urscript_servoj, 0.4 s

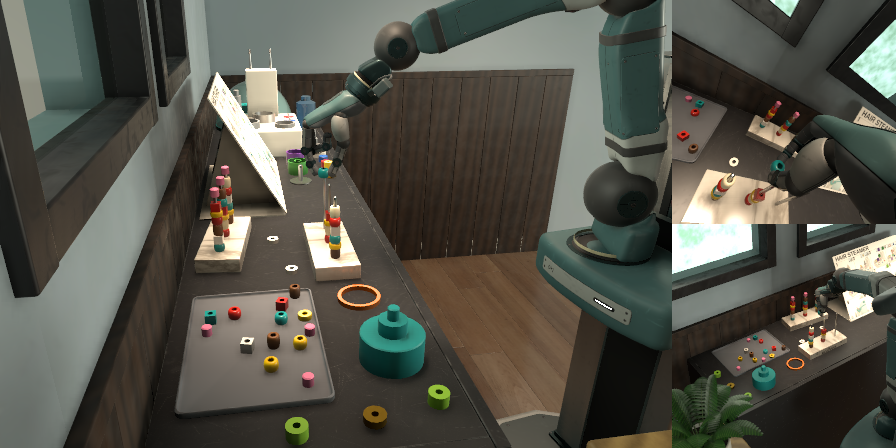R joints 22 3 109 31 10, 544 -177 178, 6 9 -99, 86 -51 0, 6, tips 15 33 124, 15 62 125, 7 45 63. Torso joints 477. Base. Camera 802 690 454, -28 -88 -39, -95 31 0
servoj([0.3906, 0.0462, 1.9009, 0.5361, 0.1818])
rq_move(240)
set_thumb([0.015, 0.033, 0.124])
set_index([0.015, 0.062, 0.125])
set_middle([0.007, 0.045, 0.063])
set_torso([0.477])
set_base([0.000, 0.000, 0.0000])

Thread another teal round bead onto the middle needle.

servoj([0.4232, 0.0400, 1.9302, 0.5222, 0.1750])
rq_move(255)
set_thumb([0.016, 0.043, 0.122])
set_index([0.017, 0.053, 0.122])
set_base([0.000, 0.000, 0.0001])
